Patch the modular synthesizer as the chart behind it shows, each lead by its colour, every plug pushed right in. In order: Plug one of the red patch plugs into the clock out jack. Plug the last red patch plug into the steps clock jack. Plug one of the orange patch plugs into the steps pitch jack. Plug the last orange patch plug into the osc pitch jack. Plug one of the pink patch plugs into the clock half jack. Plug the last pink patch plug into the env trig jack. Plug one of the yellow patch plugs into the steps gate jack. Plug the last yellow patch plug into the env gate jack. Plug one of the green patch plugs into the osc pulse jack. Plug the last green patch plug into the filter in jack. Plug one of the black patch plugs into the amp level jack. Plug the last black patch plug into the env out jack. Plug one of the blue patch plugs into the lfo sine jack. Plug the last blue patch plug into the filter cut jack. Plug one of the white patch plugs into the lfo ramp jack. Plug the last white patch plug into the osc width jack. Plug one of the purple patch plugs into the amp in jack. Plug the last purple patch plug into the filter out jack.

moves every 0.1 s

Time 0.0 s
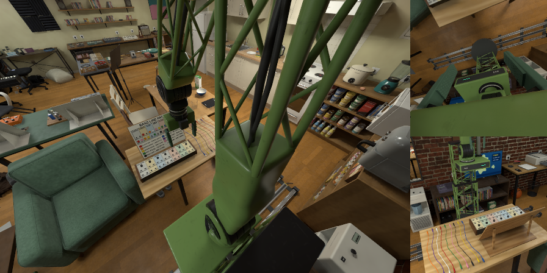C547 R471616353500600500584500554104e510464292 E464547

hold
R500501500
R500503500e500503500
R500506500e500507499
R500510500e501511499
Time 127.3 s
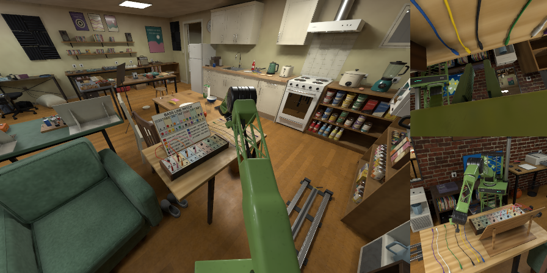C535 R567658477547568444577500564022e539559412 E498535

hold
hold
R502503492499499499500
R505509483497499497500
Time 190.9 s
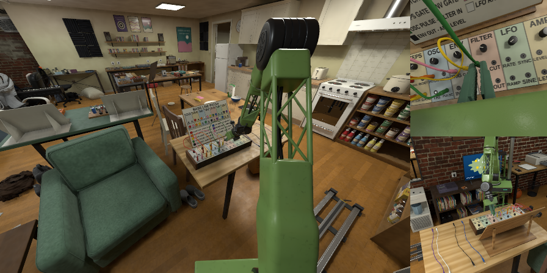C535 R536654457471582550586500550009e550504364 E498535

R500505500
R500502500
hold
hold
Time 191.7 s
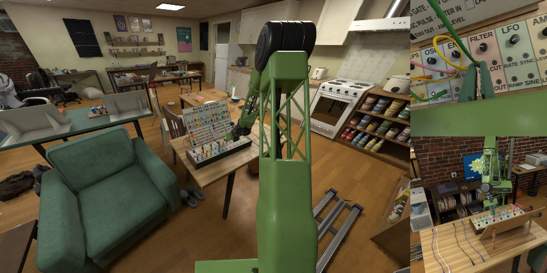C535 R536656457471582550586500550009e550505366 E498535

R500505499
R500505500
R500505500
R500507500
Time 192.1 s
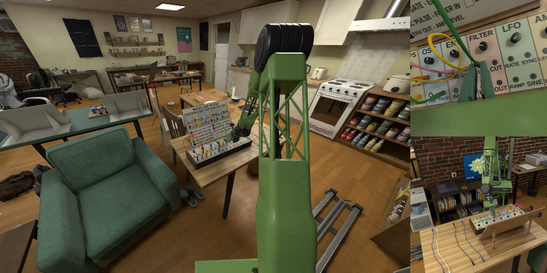C535 R536658457471582550586500550009e550506368 E498535

R500507499
R500508499
R500507499
R500509499
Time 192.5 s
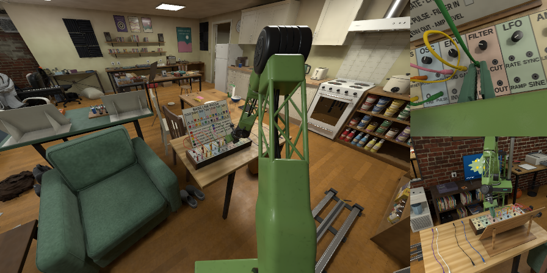C535 R536659457471581551586500550009e550507369 E498535

R500509499
R500505499
R500501499
hold
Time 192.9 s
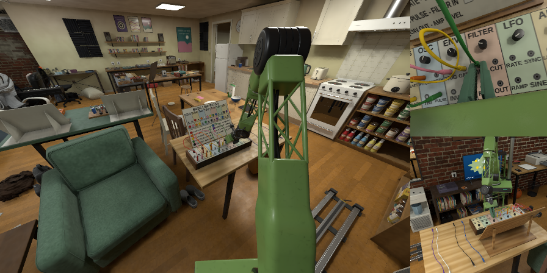C535 R536660457471581550586500550009e550508370 E498535

hold
R500501499499500500510
R500501499499500500509
R500500500
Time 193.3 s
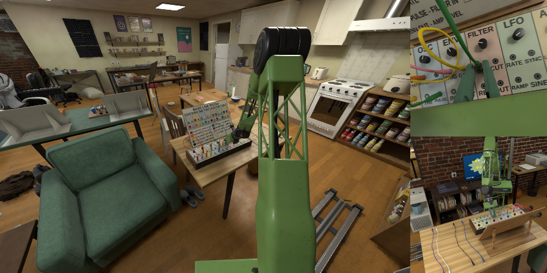C535 R536661457471582550586500550018e550508370 E498535

hold
R500499499
R502495497
R504489493
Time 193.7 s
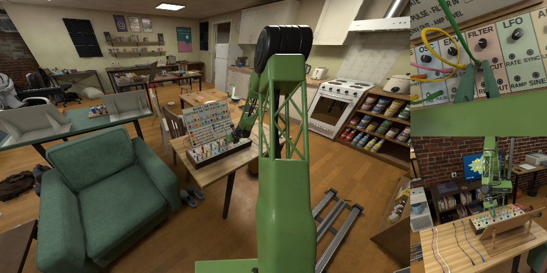C535 R537659456471582550586500550018e550507369 E498535

R509481486499500500500
R513474479
R517467473499500500500
R518466471498499500500
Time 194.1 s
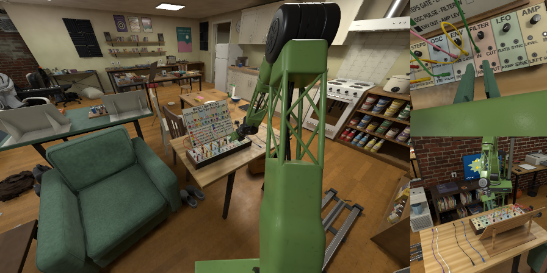C535 R542647446471582548586501550018e553498357 E498535

R515471477496499498500
R513477484495500497500
R510481488494499497500
R510482490494499496500
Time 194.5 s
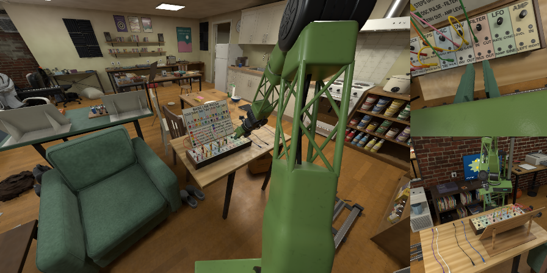C535 R548636439474587542586501551018e554490344 E498535

R508485494494499496500
R506488497493499496500
R505489499492499495500
R505489499492499494500
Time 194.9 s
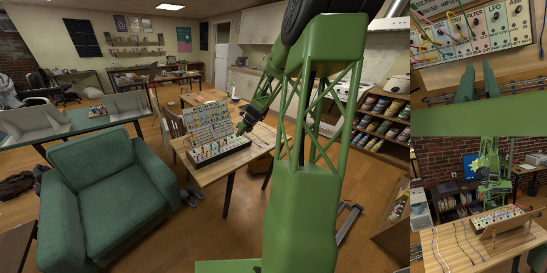C535 R550632438478592534585501552018e553488340 E498535

R506487499491499494500
R506488500492499495500
R506490500493499495500
R504494500496500497500
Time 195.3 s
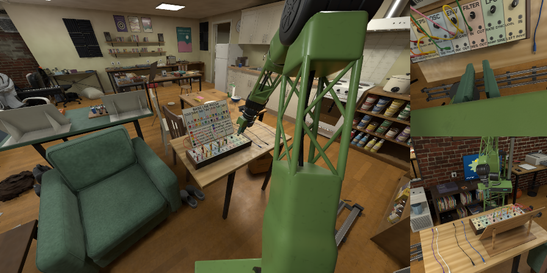C535 R553626438486597522584500554018e552487339 E498535

hold
hold
R500500499
hold
hold
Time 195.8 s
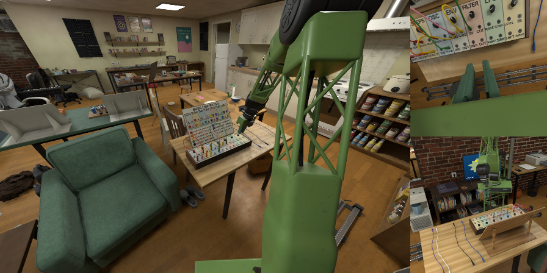C535 R553626437486597521585500553018e552487339 E498535

B502497500
B507487498
B515474496
B523463495
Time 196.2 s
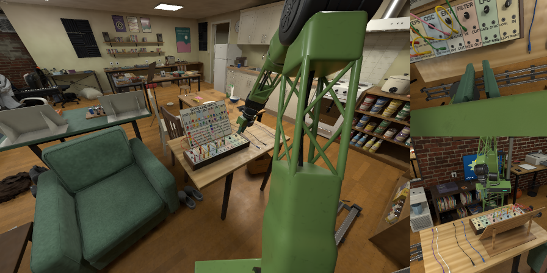C535 R553626438486597521585500553018e554487340 E498535

B525459495
B523462495
B517473497
B508487499
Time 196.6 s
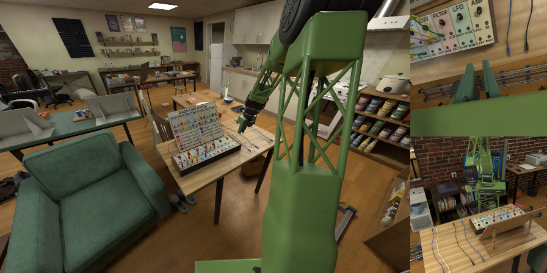C535 R553626437486597521585501553018e553487339 E498535

hold
hold
hold
hold
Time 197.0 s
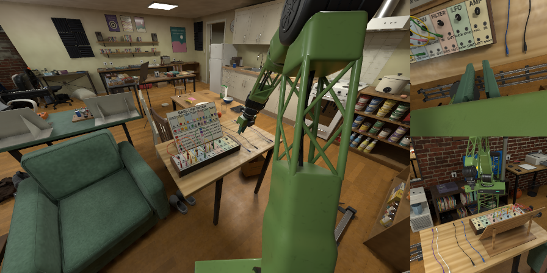C535 R553626437486597521585501553018e552487339 E498535

hold
R503504503497500498504
R507509506494500496500
R513517512489500493500
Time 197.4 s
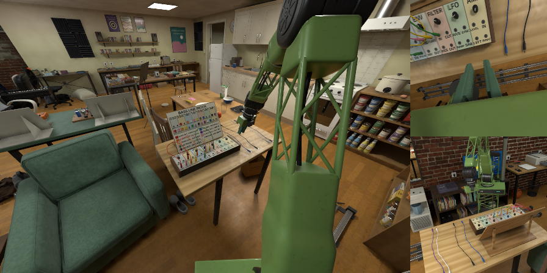C535 R555628439489598517585500553022e552489342 E498535

R520522516484499490500
R524528521481499487500
R526529522479500485500
R525527521479500485500
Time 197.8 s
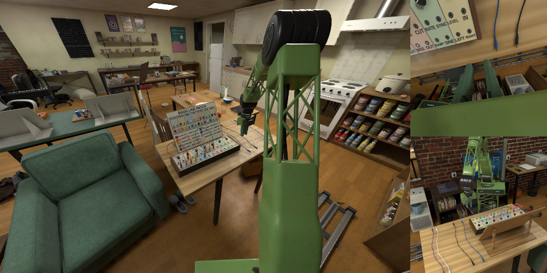C535 R564638447506599490584501554022e552503364 E498535

R525527521479499486500
R525525521480499486500
R524525521480500486500
R523523520480500486500
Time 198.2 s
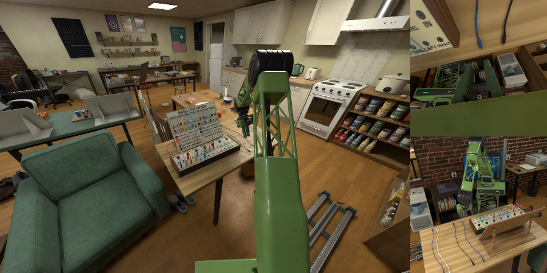C535 R574648454523591464584500554022e552525387 E498535

R522523521481499487500
R520521519483499488500
R515514513487499491500
R509508508492499494500
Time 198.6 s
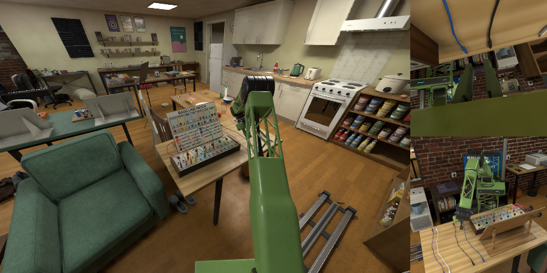C535 R584657463538571441584500555022e553547404 E498535

R504503503496500497500
hold
hold
R499500500
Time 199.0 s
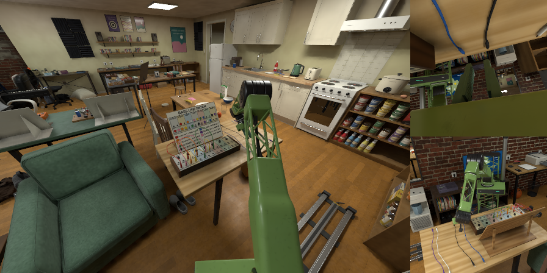C535 R585658464540568439584500555022e553551407 E498535

hold
hold
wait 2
R506504496498499499500
R515509491497499498500
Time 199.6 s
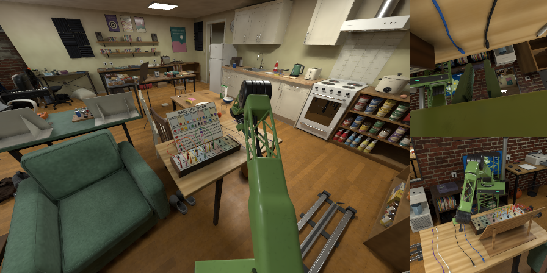C535 R586659464541567438583500555022e553551407 E498535

R526517485494500496500
R532521481493499495500
R527525485494499496500
R517522491496500497500
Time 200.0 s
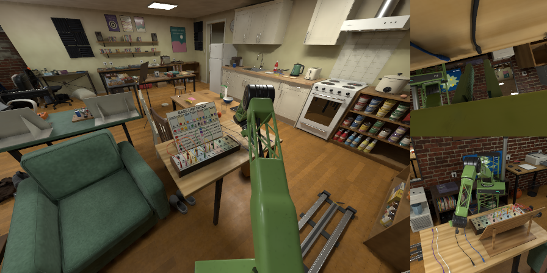C535 R596666457545560434583500556022e559557410 E498535

R507518496
R502511498
R500504499
R500503501
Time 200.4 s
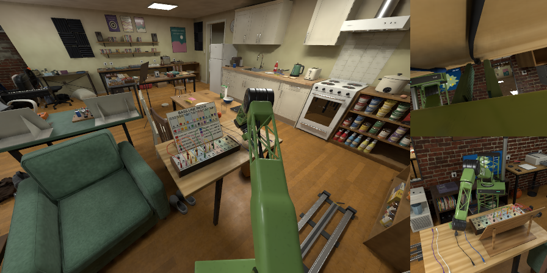C535 R599673455546557432583500556022e560561412 E498535

hold
hold
R499501500500499500496
R499502501500499500478
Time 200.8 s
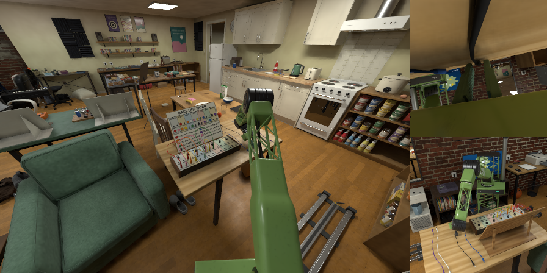C535 R599673456546557432583500556017e560561412 E498535

R499502501
hold
hold
hold
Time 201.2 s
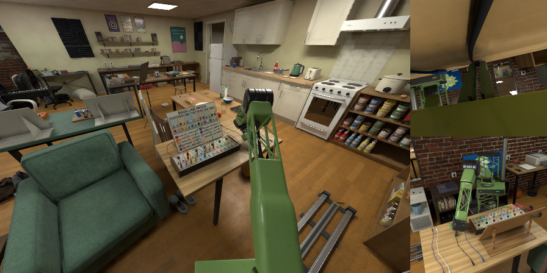C535 R599674456546557432583500556009e560561412 E498535

hold
R500497500
R500492501
R499483502501500500500
R497475506502500501500
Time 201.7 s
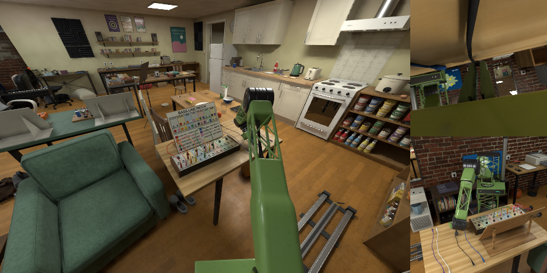C535 R599670456546558433583500557009e559559411 E498535

R490467516505499503500
R483463528509499504500
R477460537513499506500
R475459543515499507500
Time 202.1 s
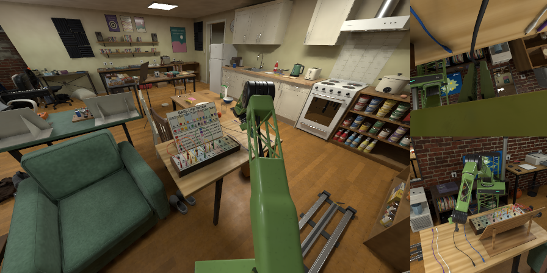C535 R592654467543569441582498557009e556551406 E498535

R473458546517498508500
R471459549517498508500
R471457550518498507500
R471458551519497506500
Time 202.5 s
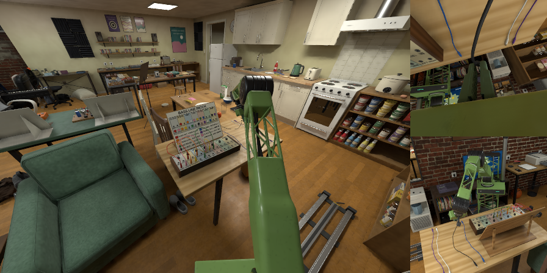C535 R580636488536585462581492558009e551545403 E498535

R472456551519496505500
R471456551519496505500
R471457552520497505500
R472455551520497505500
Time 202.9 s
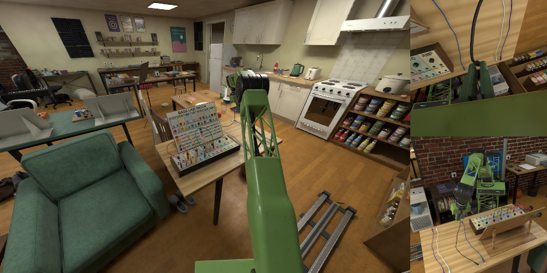C535 R567616511530595489579481558009e545544403 E498535

R476456547519496504500
R480458542518496503500
R486460534516497503500
R492463527514498502500
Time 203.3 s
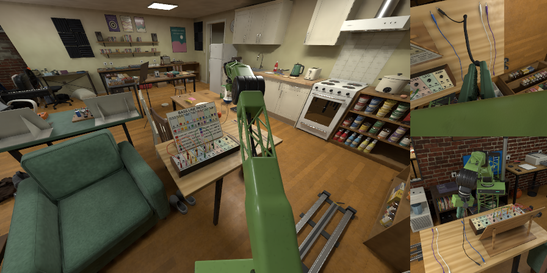C535 R558597528525596515577471556009e542546404 E498535

R499465518512498501500
R504467511510499501500
R511469502507499501500
R517472495505499501500
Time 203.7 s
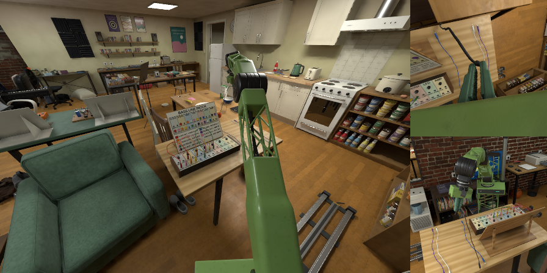C535 R560583533524593529577464553009e544541401 E498535

R523474487
R528477479500501500500
R535482471498502500500
R541483464496502500500
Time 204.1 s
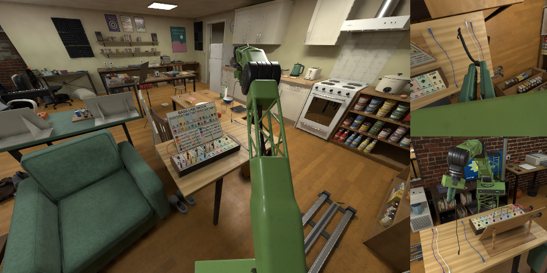C535 R570574527523592530577463552009e550529391 E498535

R546486457494502500500
R548490454492502500500
R547491454492502500500
R544493457493502499500
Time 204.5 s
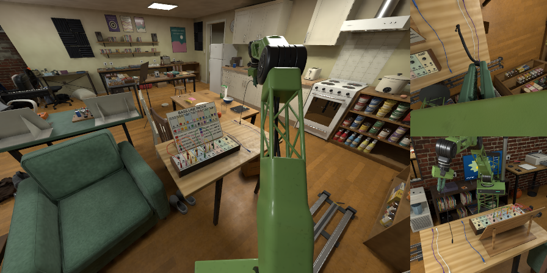C535 R590569508524595522579468553009e560517379 E498535

R540494461493502499500
R536494464494502500500
R533496469495502500500
R529496472495502499500
